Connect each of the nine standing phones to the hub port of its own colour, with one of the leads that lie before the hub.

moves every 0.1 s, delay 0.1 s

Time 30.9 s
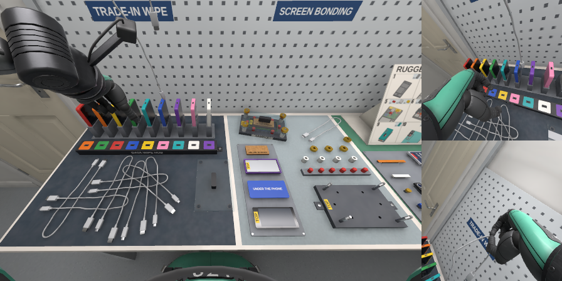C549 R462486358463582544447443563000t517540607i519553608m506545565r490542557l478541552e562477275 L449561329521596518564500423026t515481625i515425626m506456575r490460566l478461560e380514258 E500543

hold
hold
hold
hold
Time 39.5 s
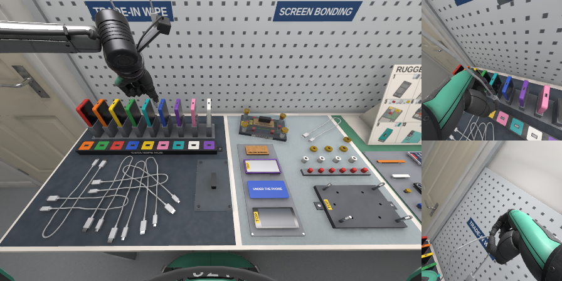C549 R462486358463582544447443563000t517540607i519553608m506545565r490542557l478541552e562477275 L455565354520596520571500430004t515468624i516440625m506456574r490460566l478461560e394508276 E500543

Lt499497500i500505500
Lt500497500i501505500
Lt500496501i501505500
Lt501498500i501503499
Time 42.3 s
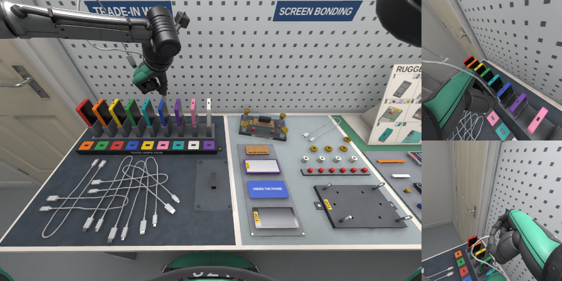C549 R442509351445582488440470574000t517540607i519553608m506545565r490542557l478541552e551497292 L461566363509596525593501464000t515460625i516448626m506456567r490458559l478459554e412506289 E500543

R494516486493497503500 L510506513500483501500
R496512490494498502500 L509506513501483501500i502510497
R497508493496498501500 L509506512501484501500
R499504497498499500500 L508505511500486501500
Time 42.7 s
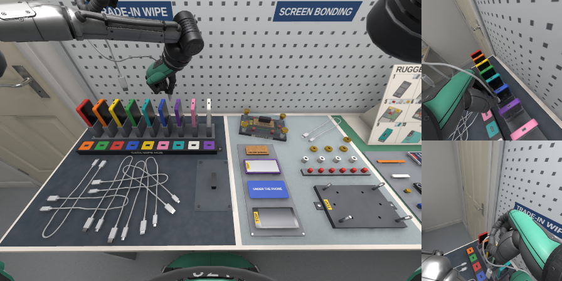C549 R440515345442579479438475574000t517540607i519553608m506545565r490542557l478541552e553501294 L465569368501596527599502487000t515461625i517448626m506456567r490458559l478459554e425509295 E500543

R500501499 L507504509500488501500t500492498i501510497m500500499r500500499
L506503508500490501500t500491497i501511496l500500499
L505502506501492501500t500490497i501512496m500500498r500499498
L504501505501494500500l500500498
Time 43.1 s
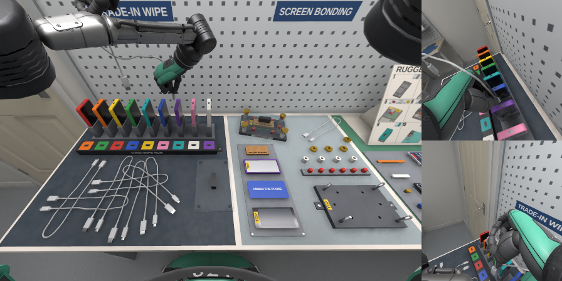C549 R440516345443579478438476574000t517540607i519553608m506545565r490542557l478541552e553502294 L468571372496596526600504504000t515461625i517449625m506456566r490458559l478459553e436513299 E500543

L502501503500496500500i502511496m500499498
L501500501500498500500r499499499l500499499
L500500500
hold
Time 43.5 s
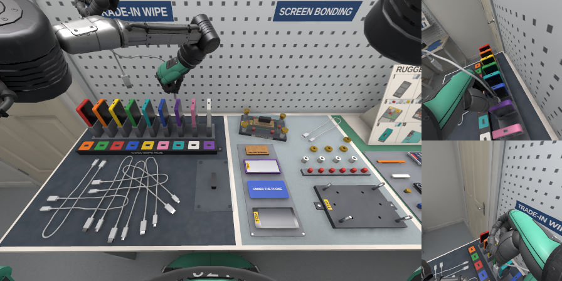C549 R440516345443579478438476574000t517540607i519553608m506545565r490542557l478541552e553502294 L468571373494596526600504509000t515460625i517448626m506455564r490457557l478458552e441515300 E500543

hold
hold
hold
hold
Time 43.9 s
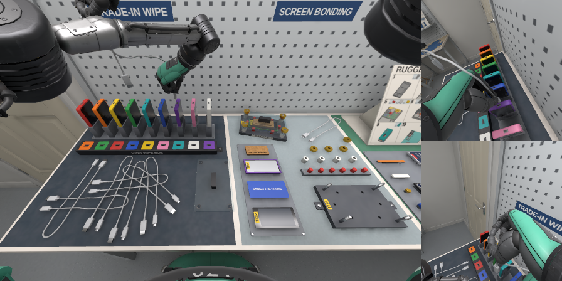C549 R440516345443579478438476574000t517540607i519553608m506545565r490542557l478541552e553502294 L468571373494596526600504509000t515460625i517448626m506455564r489457557l478458551e440515300 E500543

L500499498
L500499496
L500499494
L501500494
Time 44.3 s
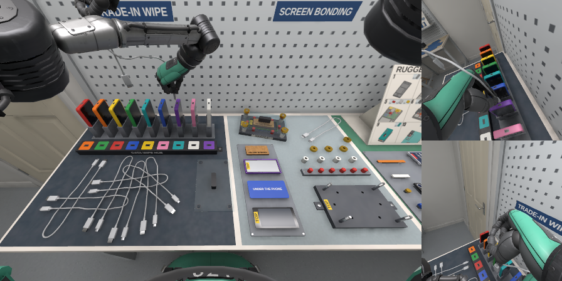C549 R440516345443579478438476574000t517540607i519553608m506545565r490542557l478541552e553502294 L468571372494596526600504509000t515460625i517448626m506455564r489457557l478458551e440515300 E500543

L501500496
hold
hold
L501502501500498500500
L502504503500497500500
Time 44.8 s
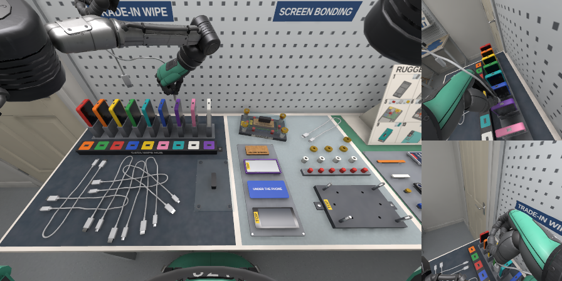C549 R440516345443579478438476574000t517540607i519553608m506545565r490542557l478541552e553502294 L468571371494596526600504509000t515460625i517448626m506455564r489457557l478458551e439515299 E500543

L502505503
L501504501
hold
L500501499e502496500
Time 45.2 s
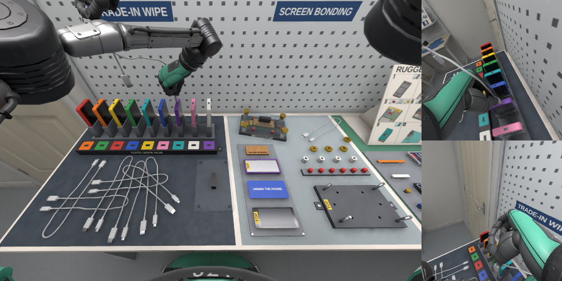C549 R440516345443579478438476574000t517540607i519553608m506545565r490542557l478541552e553502294 L469573372493596526599504511000t515460625i517448626m506455564r489457557l478458551e441516300 E500543

L500501500e502497499
L500502500
L500502500
L500502500
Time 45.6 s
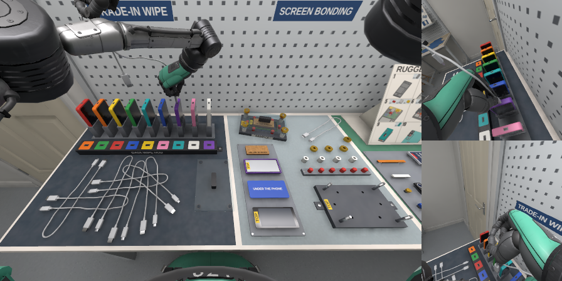C549 R440516345443579478438476574000t517540607i519553608m506545565r490542557l478541552e553501294 L469574372493596526599504511000t515460625i517448626m506455564r489457557l478458551e441515300 E500543

L500502500
hold
L500502499t501490497i502513496r500500499
Lt501489496i503514495m500500499
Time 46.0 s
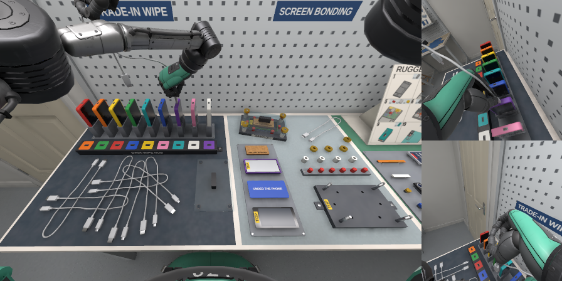C549 R440516345443579478438476574000t517540607i519553608m506545565r490542557l478541552e553501294 L469574372493596526599504511000t515460625i517448626m506455564r489457557l478458551e441516300 E500543

L500502500t501488496i503515495
Lt501487495i502515494
hold
hold
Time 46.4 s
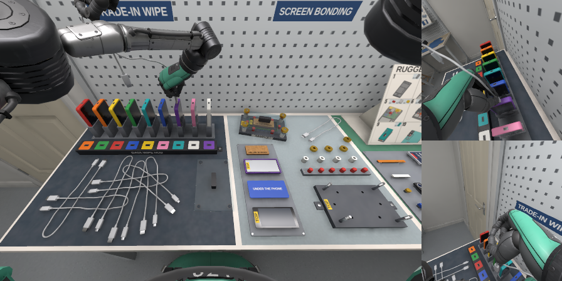C549 R440516345443579478438476574000t517540607i519553608m506545565r490542557l478541552e553501294 L469574372494596526599504511000t517460625i520449626m506455563r490457556l478458551e441516300 E500543

L500502500
L500503500t499487496l500500499
hold
hold
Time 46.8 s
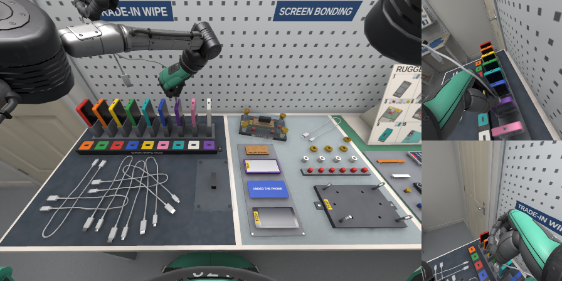C549 R440516345443579478438476574000t517540607i519553608m506545565r490542557l478541552e553501294 L469575372493596526599504511000t517460624i520449626m506455563r490457556l478458551e441516300 E500543

hold
L500504501t500484494i500518492
L500506502t500483494i500519492
L500507502
